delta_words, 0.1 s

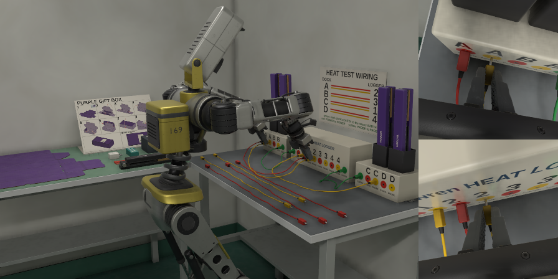R 417 536 1875, 45 86 21, 43 0 -90, 11. L 263 540 2194, 44 87 21, 43 0 -90, 11. Base. Camera 1401, -1 23 97, 100 3 0

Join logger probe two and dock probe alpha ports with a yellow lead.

R right 12 away 6 tipaway 0 close 11 L right 14 away 6 tipaway 0 close 11 B500500500
